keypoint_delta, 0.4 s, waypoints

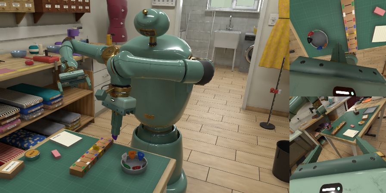R -287 339 973, 40 23 -89, -92 15 -37, 110. L -78 368 663, -9 99 -9, -69 1 72, 0. Camera 464, 1 35 94, 100 -4 0

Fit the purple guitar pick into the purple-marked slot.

R500500500 L496499517486498527467500517
